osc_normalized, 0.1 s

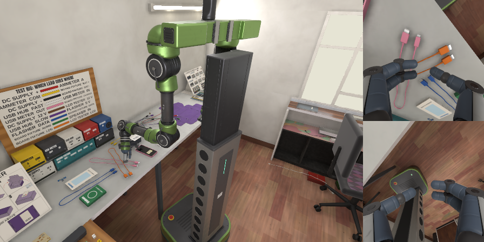R 277 -347 923, -3 -3 -100, -38 -92 4, 27, tips 0 -22 129, 12 22 131, -12 22 131. L 339 345 873, 0 0 -100, -78 62 0, 22, tips 0 20 129, 12 -19 130, -12 -19 130. Base. Camera -624 749 1757, 64 -58 -50, -67 -74 2

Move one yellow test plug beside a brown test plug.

[-0.001, 0.004, 0.002, 0.000, 0.000, 0.000, 0.58, 0.000, 0.000, 0.000, 0.000, 0.000, 0.000, 0.000, 0.000, 0.000, 0.014, 0.002, -0.002, 0.000, 0.002, -0.028, 0.63, 0.000, 0.013, 0.000, 0.000, -0.014, 0.001, 0.000, -0.014, 0.001, 0.000, 0.000, 0.000]
